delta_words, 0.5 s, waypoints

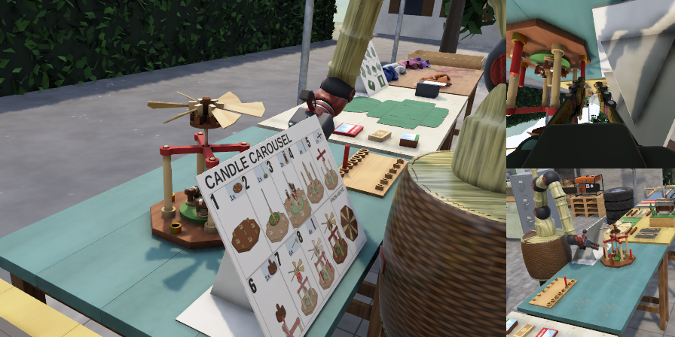R 71 365 884, -53 54 -65, 78 2 -63, 24. Base. Camera 500, 2 38 93, 100 -5 0

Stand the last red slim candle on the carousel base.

R right 72 up 16 away 124 tipaway 2 ccw 18 tipright 2 B500500500
